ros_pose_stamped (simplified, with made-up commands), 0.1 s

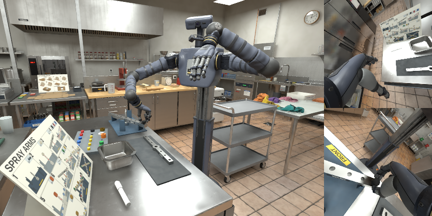R 415 -221 987, 0 0 -100, -97 25 0, 25, tips 15 27 124, 24 66 125, 6 67 125, -10 40 66, -22 39 59. L 563 237 1327, 0 0 -100, -100 0 0, 96, tips 15 12 123, 21 -106 124, 4 -106 125, -13 -107 122, -28 -104 102. Base. Camera 1281 565 1392, -78 -57 -26, -59 81 1
right_pose: {position: {x: 0.4146, y: -0.2207, z: 0.9868}, orientation: {x: 0.611, y: -0.791, z: 0.002, w: 0.001}}
right_gripper: {position: 0.0248}
right_thumb: {thumb_x: 0.0153, thumb_y: 0.0266, thumb_z: 0.1243}
right_index: {index_x: 0.0238, index_y: 0.0660, index_z: 0.1255}
right_middle: {middle_x: 0.0061, middle_y: 0.0668, middle_z: 0.1248}
right_ring: {ring_x: -0.0099, ring_y: 0.0403, ring_z: 0.0660}
right_little: {little_x: -0.0216, little_y: 0.0385, little_z: 0.0594}
left_pose: {position: {x: 0.5631, y: 0.2373, z: 1.3268}, orientation: {x: 0.707, y: -0.707, z: 0.000, w: 0.001}}
left_gripper: {position: 0.0960}
left_thumb: {thumb_x: 0.0151, thumb_y: 0.0120, thumb_z: 0.1231}
left_index: {index_x: 0.0211, index_y: -0.1057, index_z: 0.1242}
left_middle: {middle_x: 0.0040, middle_y: -0.1062, middle_z: 0.1253}
left_ring: {ring_x: -0.0125, ring_y: -0.1069, ring_z: 0.1215}
left_little: {little_x: -0.0281, little_y: -0.1044, little_z: 0.1022}
base: {forward: 0.0000, left: 0.0000, turn_left: 0.000}

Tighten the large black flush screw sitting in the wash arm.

right_pose: {position: {x: 0.4148, y: -0.2217, z: 0.9867}, orientation: {x: 0.601, y: -0.799, z: 0.001, w: 0.001}}
right_gripper: {position: 0.0164}
right_thumb: {thumb_x: 0.0163, thumb_y: 0.0366, thumb_z: 0.1223}
right_index: {index_x: 0.0228, index_y: 0.0610, index_z: 0.1245}
right_middle: {middle_x: 0.0061, middle_y: 0.0628, middle_z: 0.1239}
right_ring: {ring_x: -0.0099, ring_y: 0.0403, ring_z: 0.0650}
right_little: {little_x: -0.0206, little_y: 0.0395, little_z: 0.0584}
left_pose: {position: {x: 0.5628, y: 0.2368, z: 1.3271}, orientation: {x: 0.707, y: -0.707, z: 0.000, w: 0.000}}
